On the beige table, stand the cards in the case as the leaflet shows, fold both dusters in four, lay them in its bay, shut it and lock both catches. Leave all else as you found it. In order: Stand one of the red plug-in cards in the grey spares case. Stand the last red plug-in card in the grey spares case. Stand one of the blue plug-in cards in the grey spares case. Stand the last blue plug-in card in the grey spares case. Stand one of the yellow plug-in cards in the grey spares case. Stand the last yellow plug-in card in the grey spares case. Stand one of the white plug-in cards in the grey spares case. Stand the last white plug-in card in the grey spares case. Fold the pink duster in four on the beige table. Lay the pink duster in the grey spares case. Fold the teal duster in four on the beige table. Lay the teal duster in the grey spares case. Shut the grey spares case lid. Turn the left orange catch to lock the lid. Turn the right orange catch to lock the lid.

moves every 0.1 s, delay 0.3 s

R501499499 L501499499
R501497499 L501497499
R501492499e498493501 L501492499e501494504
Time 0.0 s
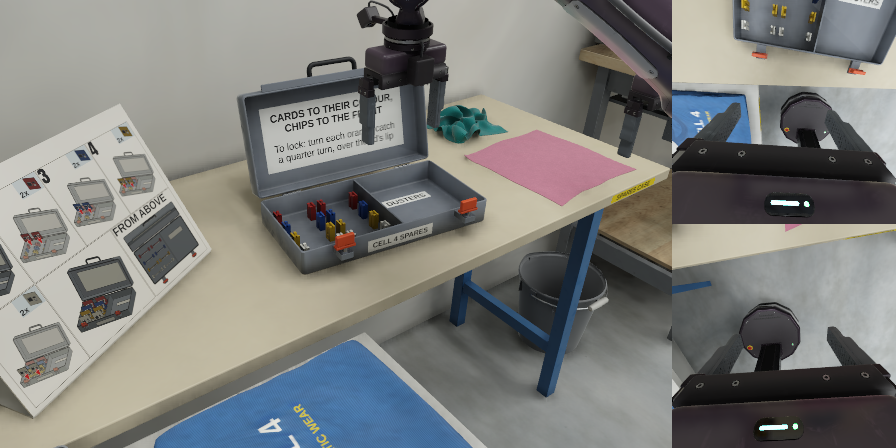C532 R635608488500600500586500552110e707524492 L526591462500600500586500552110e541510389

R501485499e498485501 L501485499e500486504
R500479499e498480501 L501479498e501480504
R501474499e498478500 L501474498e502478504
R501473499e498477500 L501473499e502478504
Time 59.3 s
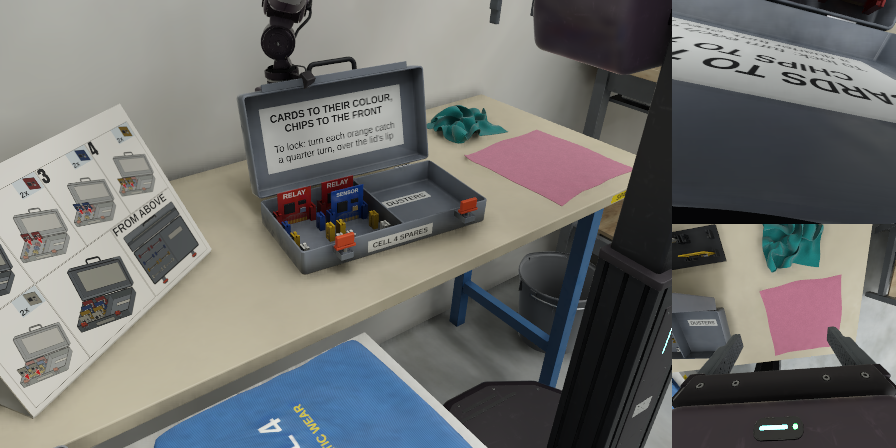C532 R598578586500600500586500552110e670494590 L476632549506599492417500444070e494525493

L508460508
L512456509
L514455508e505476505
L515454508e508471508
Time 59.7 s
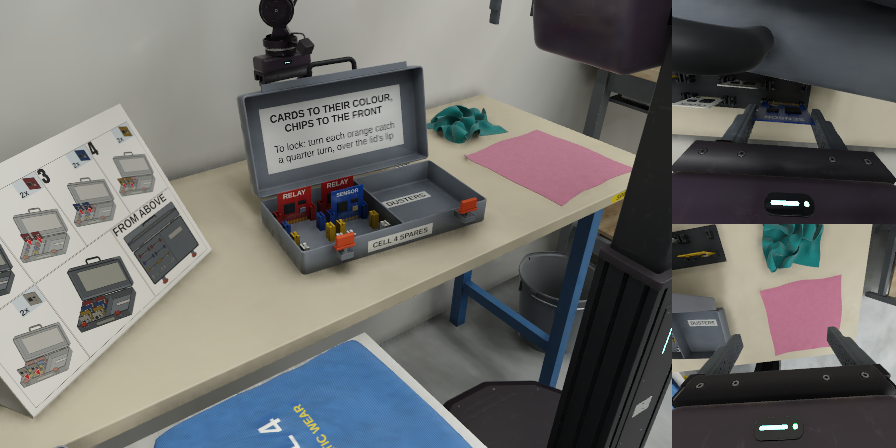C532 R598579586500600499586500552110e670494590 L477616554506599492417500444070e494517493

L516454508e511468509
L516455508e513469509
L516455508e515469509
L516456507e516469508
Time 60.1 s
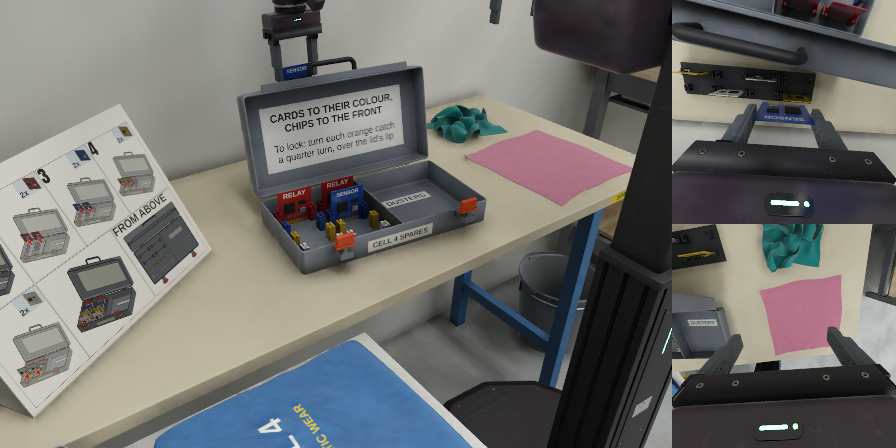C532 R598579586500600500586500552110e670494590 L483596558506599492417500444070e496504494

L517461501e514472503
L518468493e511476496
L520477482500501500500e505480486
L521485473500503500500e498486477
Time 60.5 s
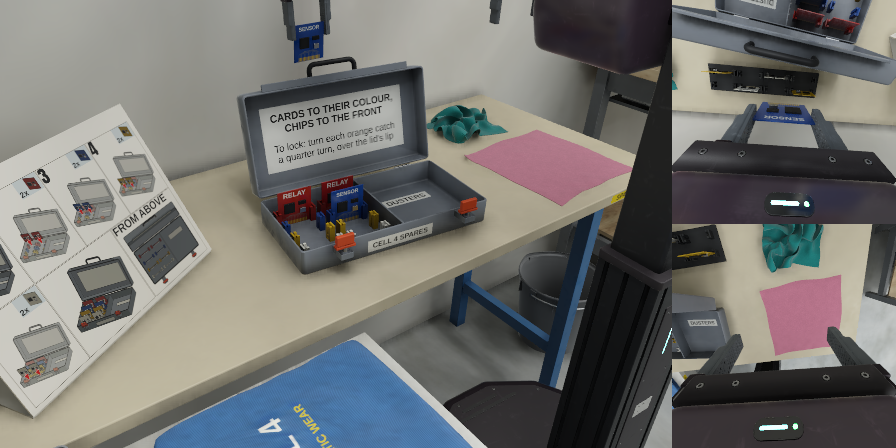C532 R598578586500600499586500552110e670494590 L490577561506600492417500444070e502490494

L522493464500503500500
L524497459500503499500
L524499457500503499500
L523500458499503500500
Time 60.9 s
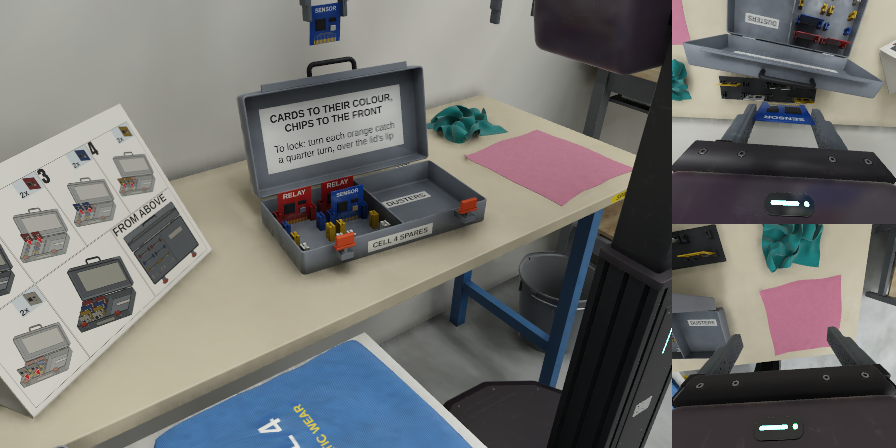C532 R598578586500600499586500552110e670494590 L499570550505600492415500447070e500484482

L523502459499503500500
L520503460499503500500
L514508462500503500500
L508513465500503499500
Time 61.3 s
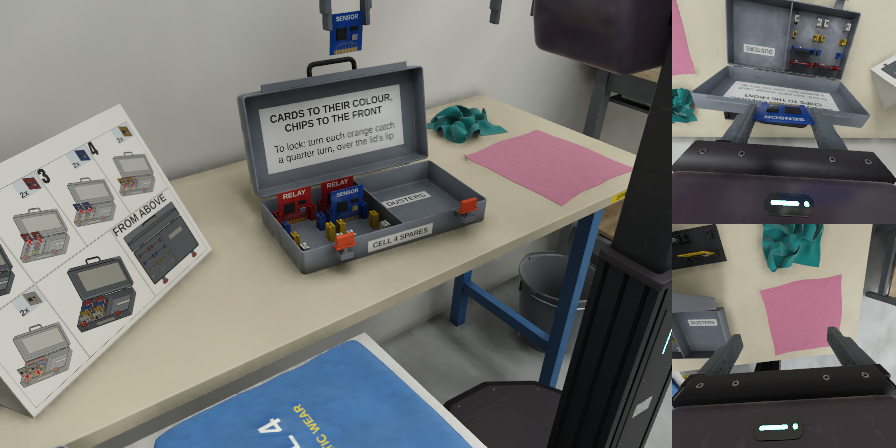C532 R598578586500600500586500552110e670494590 L509570532505600491413500451070e496487465

L500519469e496517477
L493525472e497517479
L487530475e497520480
L483534477500500501500e497524482
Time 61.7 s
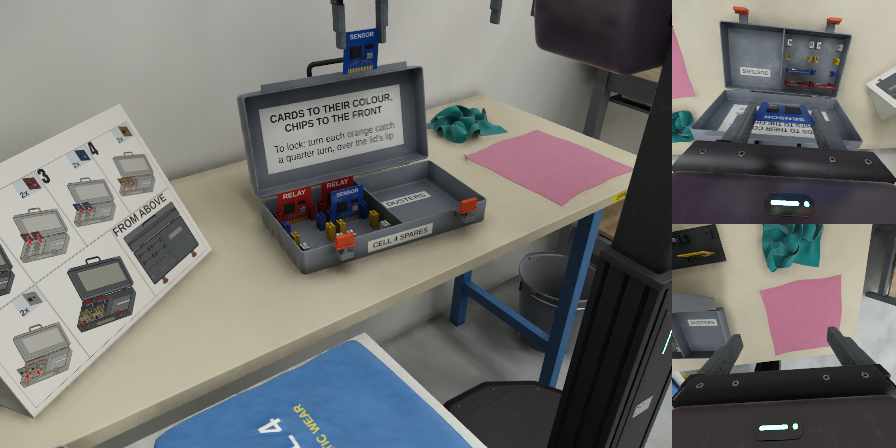C532 R598578586500600500586500552110e670494590 L513576516505599491411501454070e493494451

L480535478
L479536478
L480536478e501530483
L480536479e502530483
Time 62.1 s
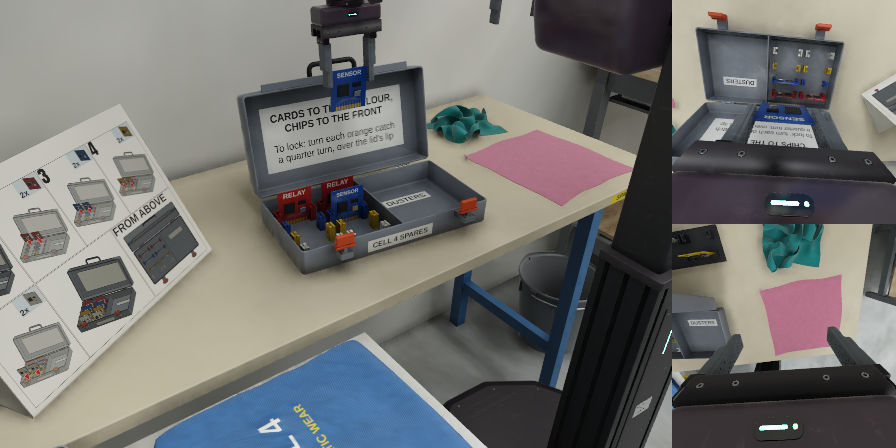C532 R598579586500600499586500552110e670494590 L505591506505599491411500454070e492506441

L479536479e503525485
L480535480e504516489
L484533486e500508496
L488531492e497503505
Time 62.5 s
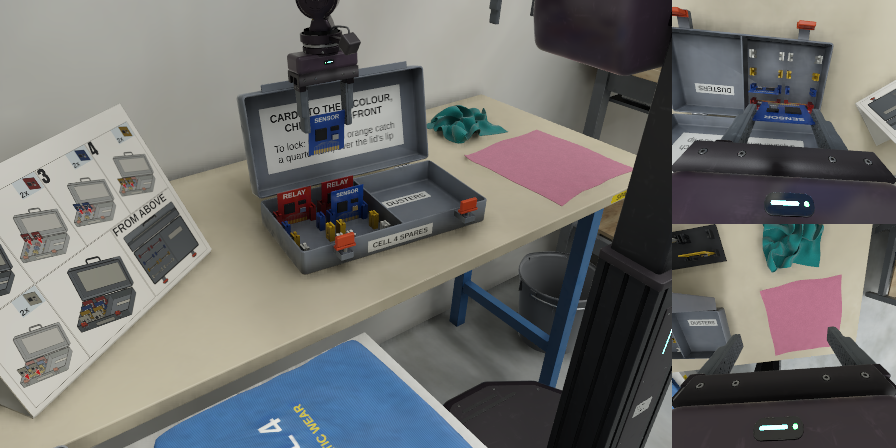C532 R598578586500600500586500552110e670494590 L495608497505599491411500454070e494519433

Re498501501 L492527497e495501510
L494524502e493499514
L497524504e492500518
Re498502501 L497523506e493503518
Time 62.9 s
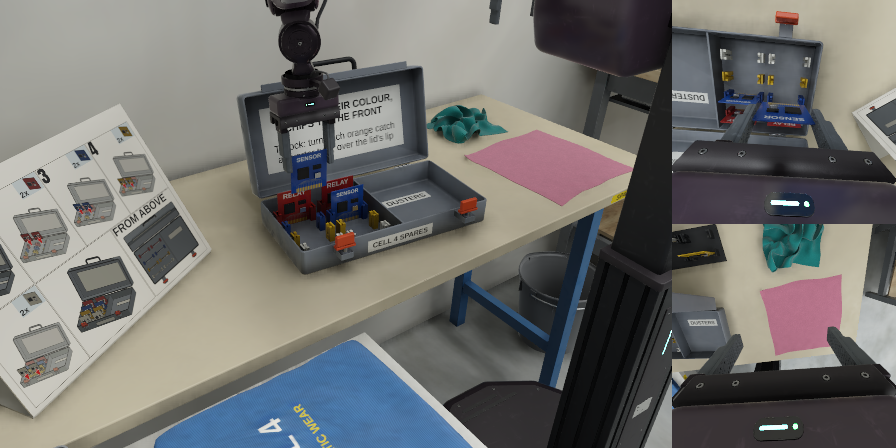C532 R598578586500600500586500552110e670495590 L489622492505599491411500454070e494522433

L499518505e495503517
L500513503e497502512
Re498497499 Le498503507
L501500500
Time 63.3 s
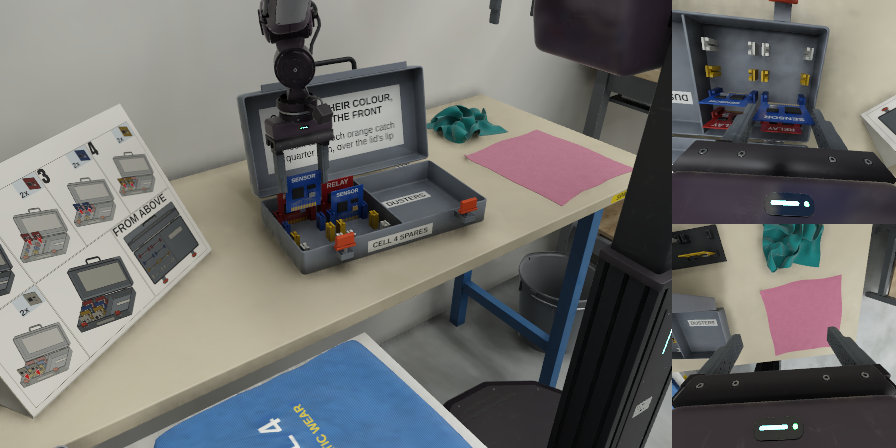C532 R598578586500600500586500552110e670495591 L487633495505599491411500454070e491523440

hold
hold
hold
L501500500499500500500
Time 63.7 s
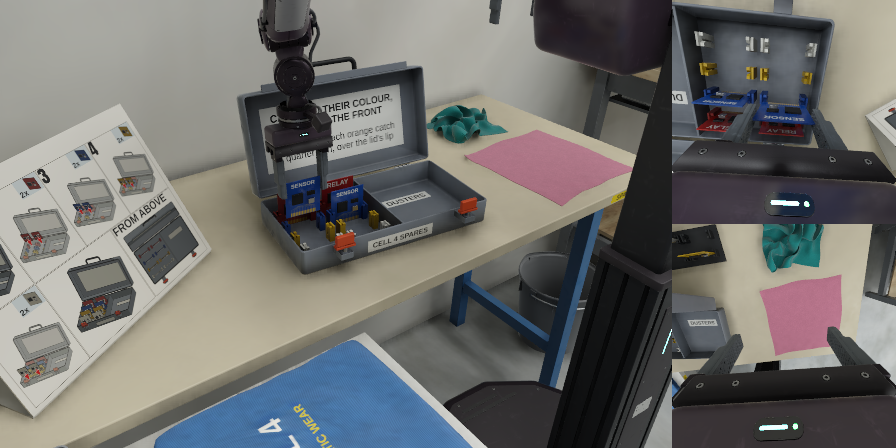C532 R598578586500600500586500552110e670494590 L487634495505600491411500454070e491523440

L501502500498500499500
L502503500e498504508
L502502499499500499500e499504506
L501502499499500500500e499504507
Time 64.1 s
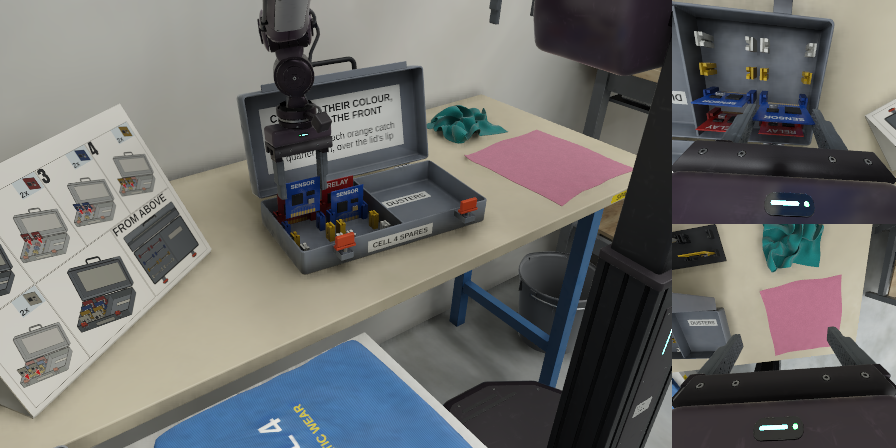C532 R598578586500600500586500552110e670494590 L486635495505599490411500454070e490523442

L501504500499500500500e498502508
L502505500e498501508
L501505500
L501505500
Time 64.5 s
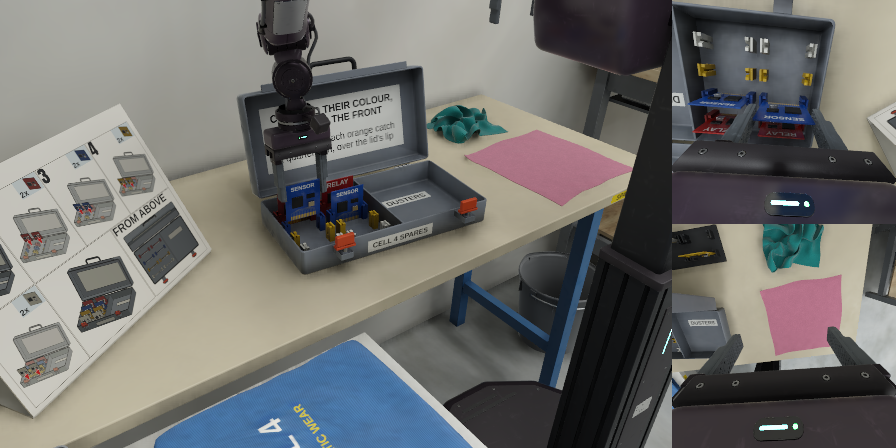C532 R598578586500600500586500552110e670494590 L487637495506599488411500454070e490525444

L501507499
L502508499
L502509500
L501509500e499506506
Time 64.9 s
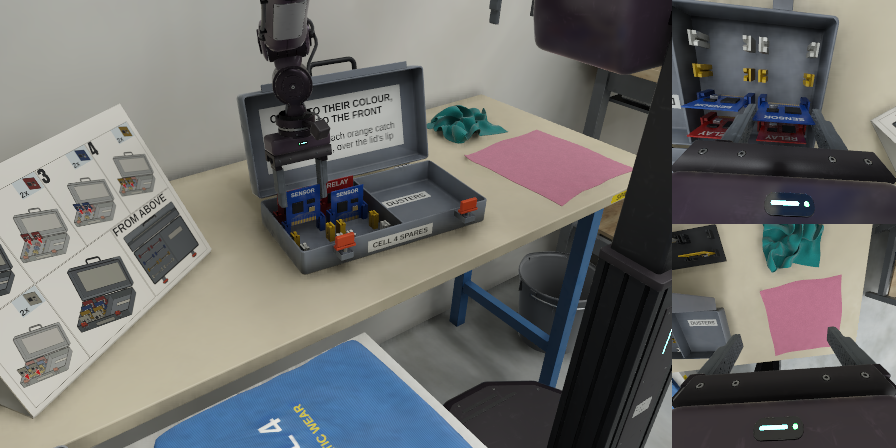C532 R598578586500600500586500552110e670494590 L486640495506599488411500454070e489525446

L501507500e500507503
L501504500e500505502
Le499501505
hold
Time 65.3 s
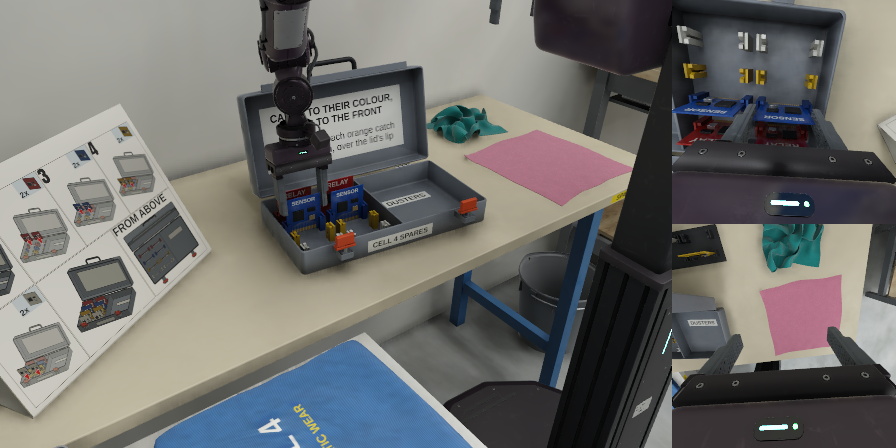C532 R598578586500600500586500552110e670494590 L487644495506599488411500454070e489528447

hold
hold
L501499499500500500510
L501499499500500500508
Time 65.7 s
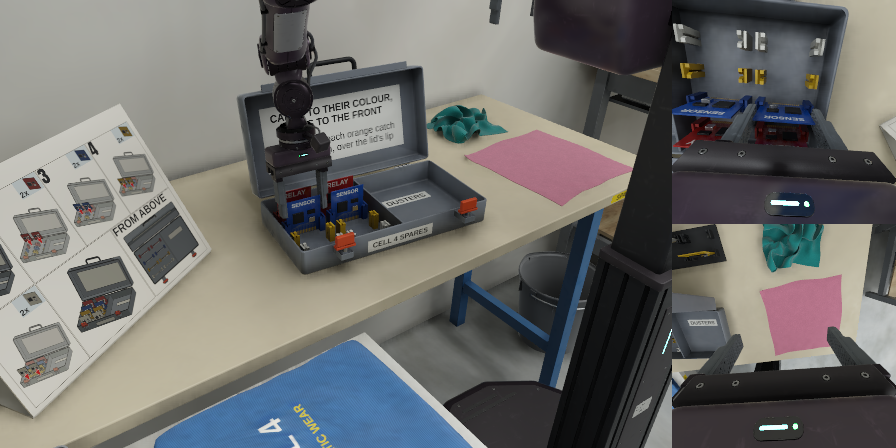C532 R598578586500600500586500552110e670494590 L486645495507599488411500454070e489528448

hold
hold
hold
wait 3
L503494498
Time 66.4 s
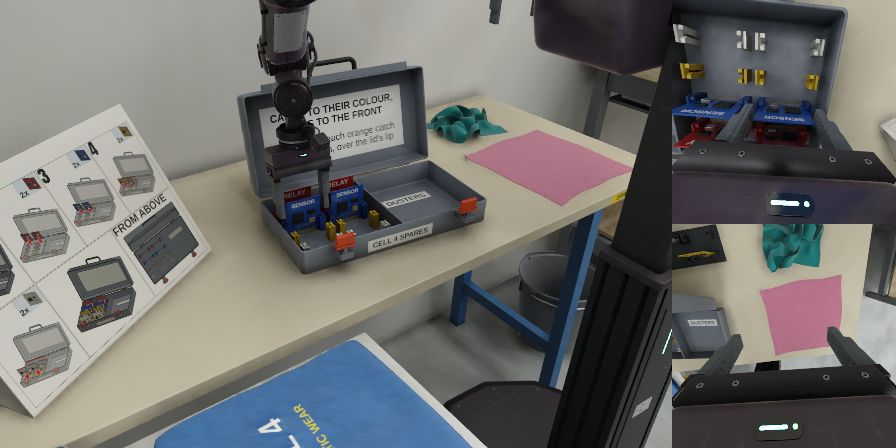C532 R598578586500600500586500552110e670494590 L486645495507599488411500454078e489528447

L504488495
L505481493
L507475493500499500497
L512469500501495501500
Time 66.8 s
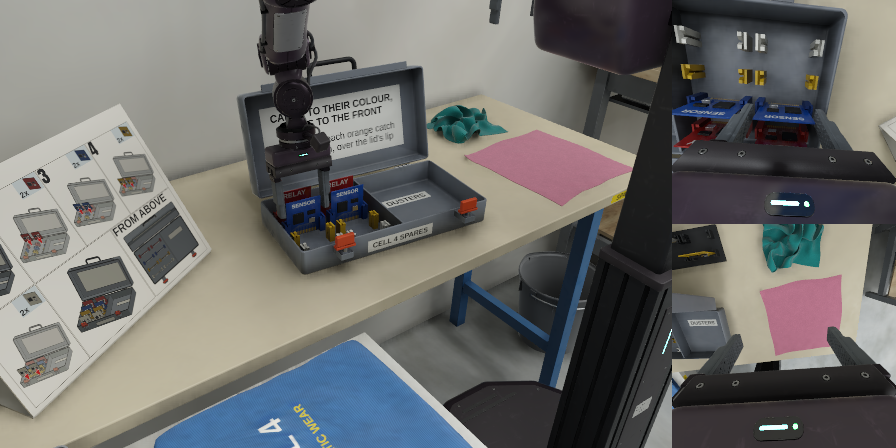C532 R598578586500600500586500552110e670494590 L487643495506599488411500454078e490527445

L516464508501491502500
L518460515501488502500
L520459518502486502500
L520459518502486502495
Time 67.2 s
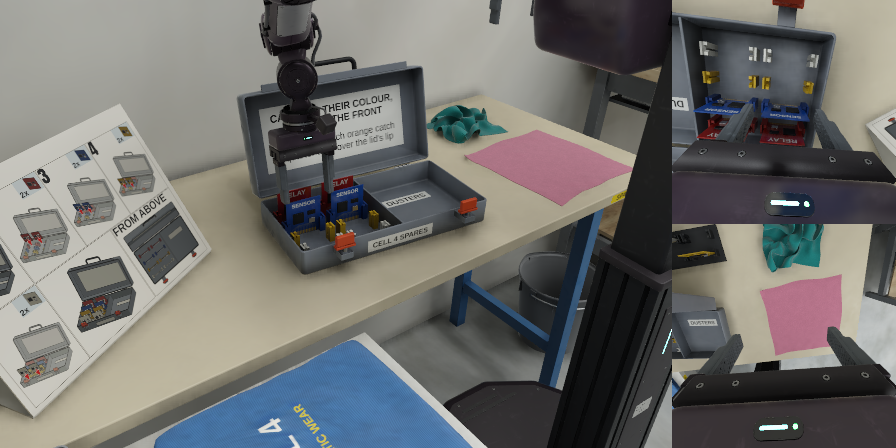C532 R598578586500600500586500552110e670494590 L491631494506599489414500450078e492524438

L520459518502486502500
L517464516501488502495
Re498500500 L514470514501490501500e495486514
L513473514501490501495e496480514
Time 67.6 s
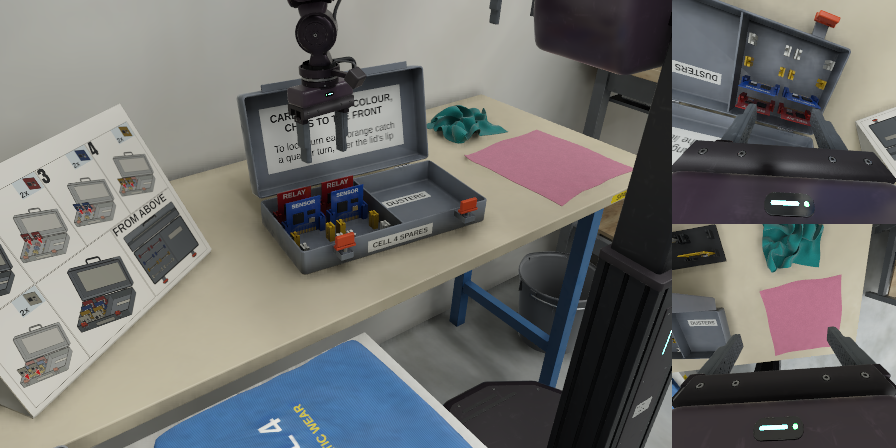C532 R598579586500600499586500552110e670494590 L499613502504600494426499433069e492522437

L511471516501487502500e496476515
L510471517501484501495e497476516
L508472519502483501500e499478518
L507473520502483501495e500479520
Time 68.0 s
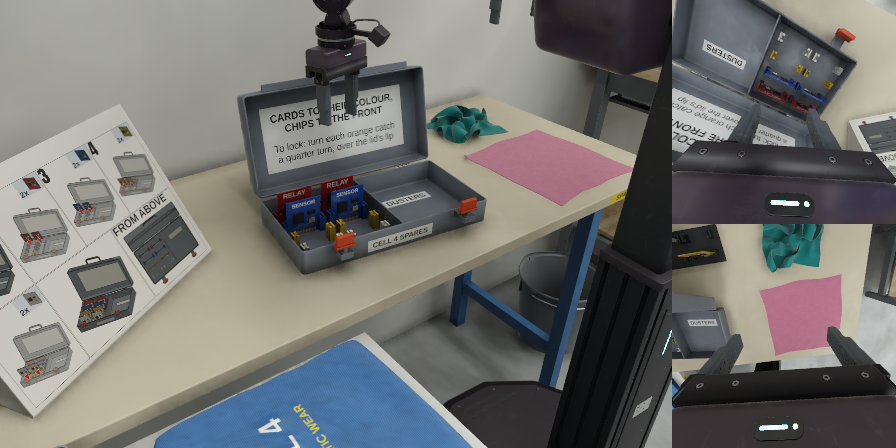C532 R598578586500600500586500552110e670494590 L504600509502600496439498421059e491515442

L504475521501482501500e499481520
L500478522501482501495e500482521
L497483524501483501500e501480522
L493487525501483501495e503479524
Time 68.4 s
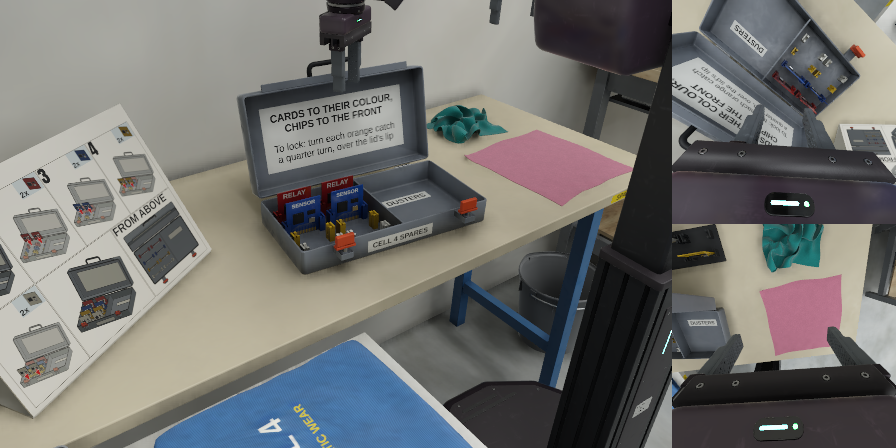C532 R598578586500600500586500552110e670494590 L507588517501600499461499408049e490506449

L487491526501483500500e503484525
L484495527500483500495
L482498528500483500500
L480499529500482500496
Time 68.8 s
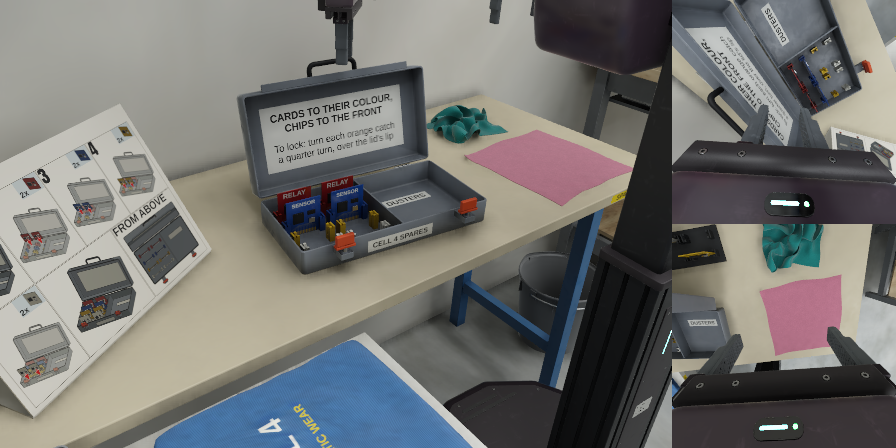C532 R598578586500600500586500552110e670494590 L504581528500600500488500401039e491498458

L480499529500482500500
L481499529501483501497
L481500528501483501500
L481501526500483500500e507499531
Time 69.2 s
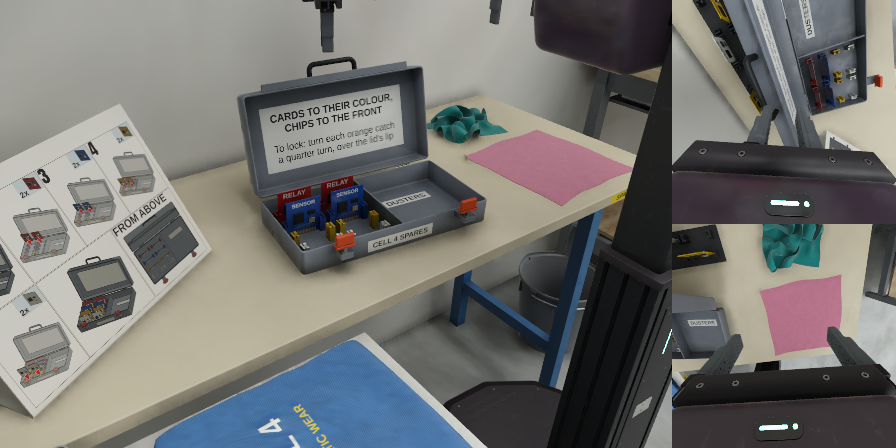C532 R598578586500600500586500552110e670494590 L495580541501600499515499401031e492496471

L482503524500483500500
L483507521501483501497
L484515516501487501500
L484522511500492500500
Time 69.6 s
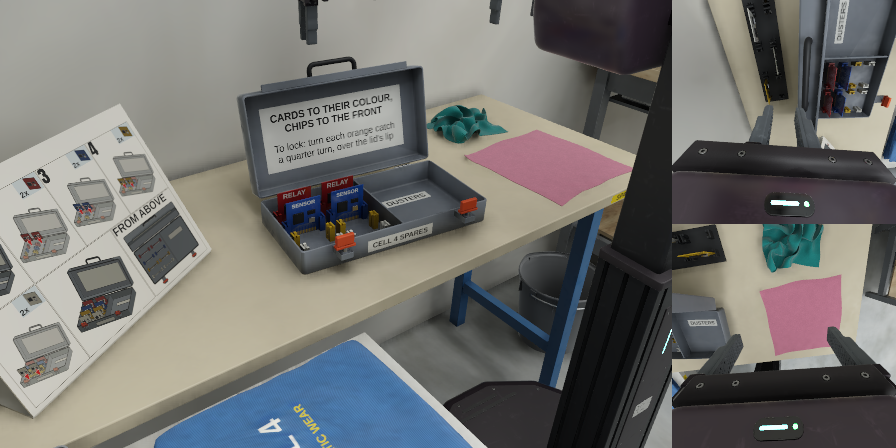C532 R598578586500600500586500552110e670494590 L486581554501600500541499409028e495496483

L485531504500496500500
L487538499
L489543495
L490545492
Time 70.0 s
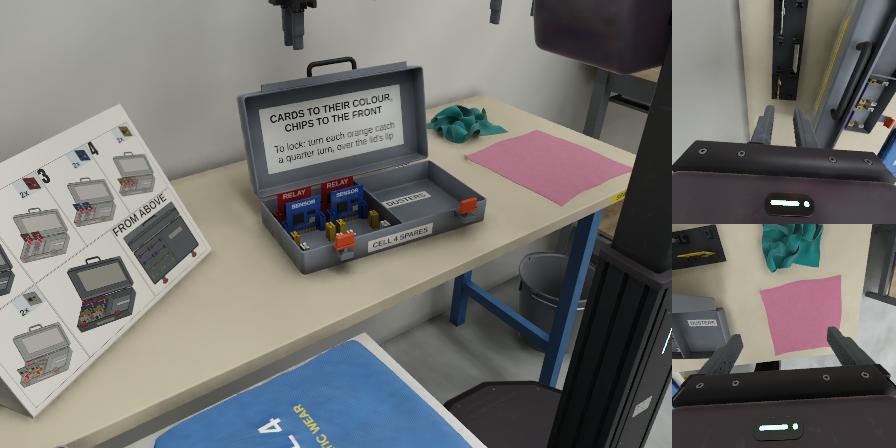C532 R598578586500600500586500552110e670494590 L478589561501600500556499417025e495502491

L491546492
L492546493
L494546495
L497546496
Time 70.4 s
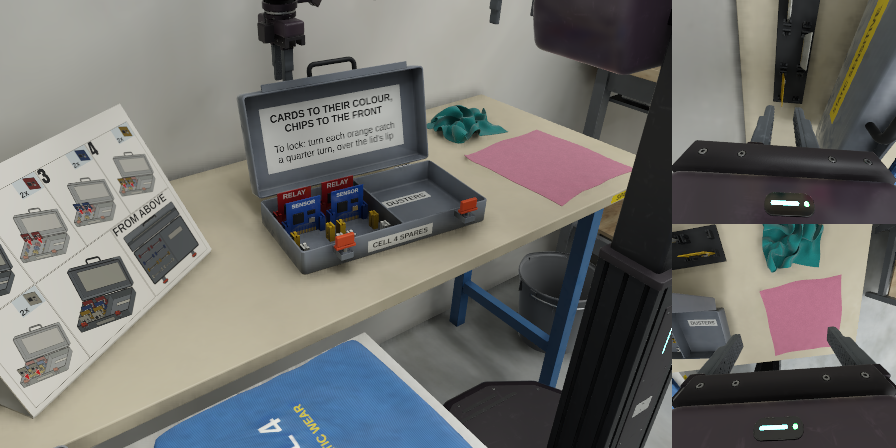C532 R598578586500600500586500552110e670494590 L473609559500600500556500417025e494512493

L500538498
L501529499
L502521499
L502517499e505520507
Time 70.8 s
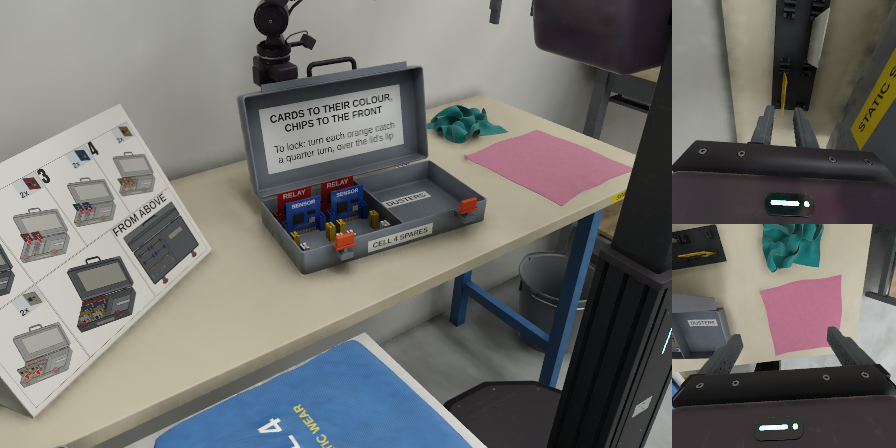C532 R598578586500600500586500552110e670494590 L470630557500600500556499417025e495524497

L501512499
L501509498
L501504499
hold
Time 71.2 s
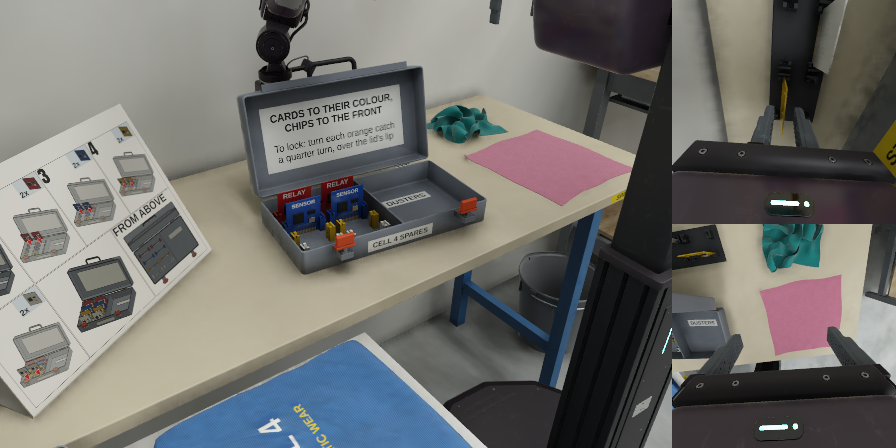C532 R598578586500600500586500552110e670494590 L470639557500600500556500417025e496531498

hold
hold
hold
hold
hold
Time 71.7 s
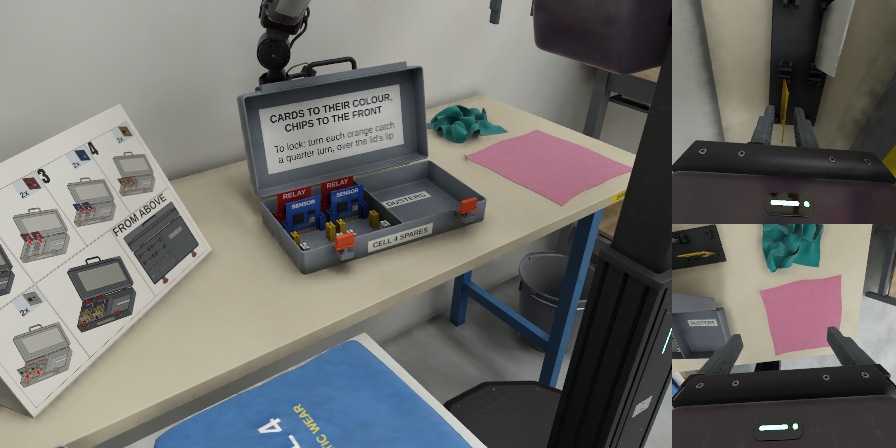C532 R598578586500600500586500552110e670494590 L470641557500600500556500417025e497532498

hold
L501498499500500500495
hold
L501499499
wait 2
L501499498500500500495
hold
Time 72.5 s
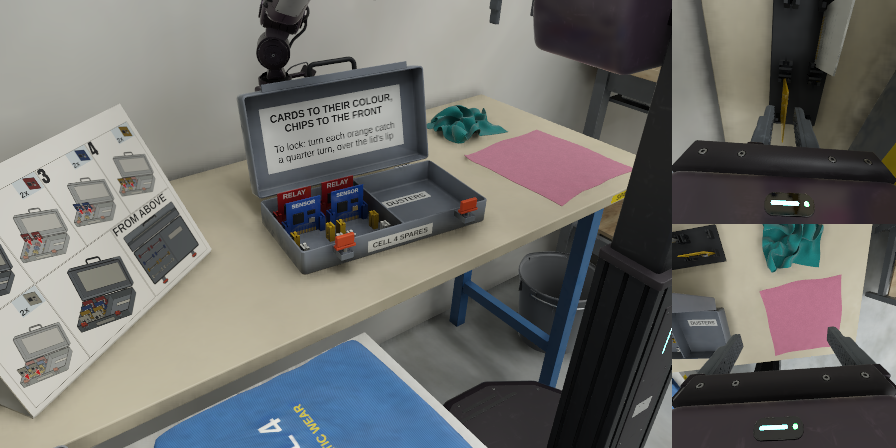C532 R598578586500600500586500552110e670494590 L470641557500600500556500417024e497532499

L502499499500500500496
L502499499
L501499499500500501497
hold
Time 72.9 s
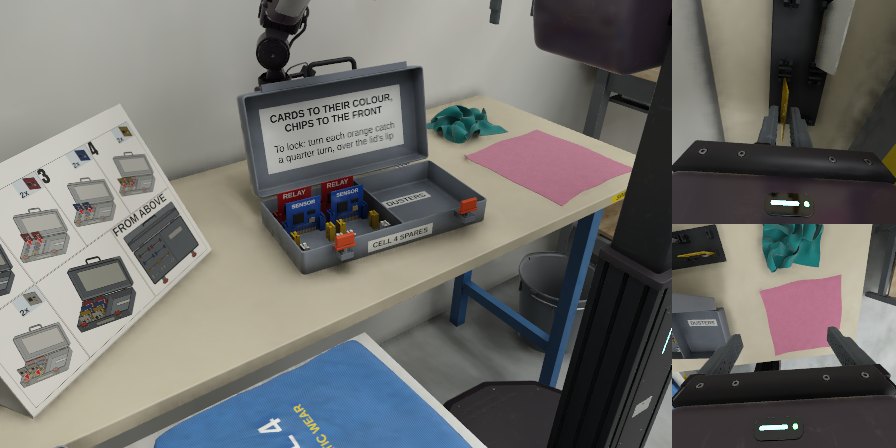C532 R598578586500600500586500552110e670494590 L470641557500600500556500417010e497532499

L501498499500500500497
hold
hold
L502499498
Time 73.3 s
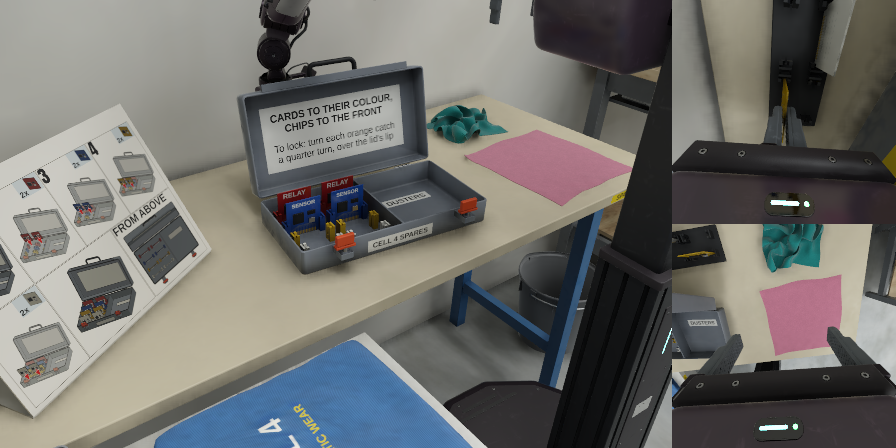C532 R598578586500600500586500552110e670494590 L470641557500600500556500417002e497532499

hold
L502499498500500500505
hold
hold
hold
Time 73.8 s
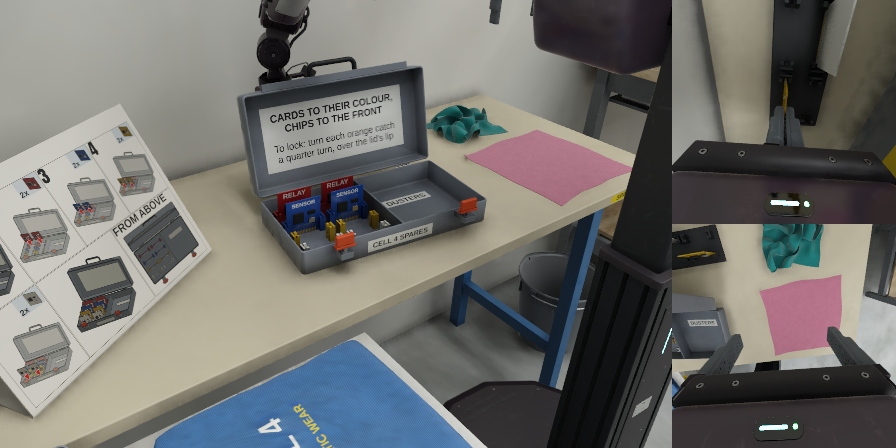C532 R598578586500600500586500552110e670494590 L470641558500600500556500417001e496532498

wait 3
L502495498
L502491498
L501486499
L502482499
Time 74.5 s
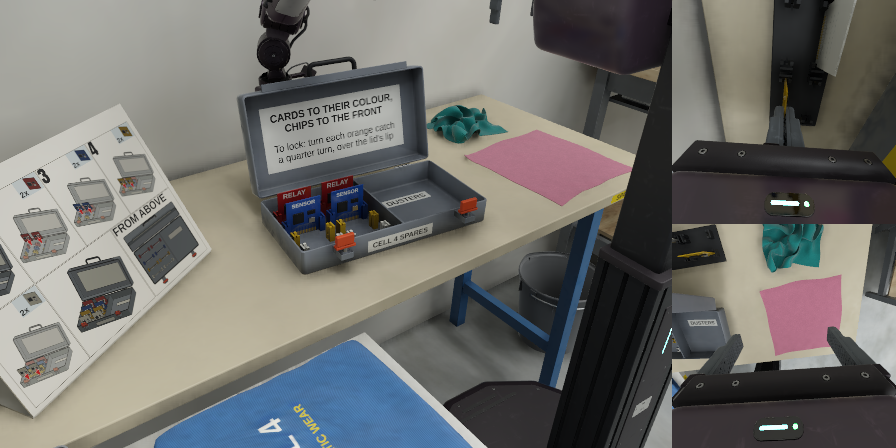C532 R598578586500600500586500552110e670494590 L470641557500600500556500417001e496531498

L504474500
L507467502
L510461505
L512456506
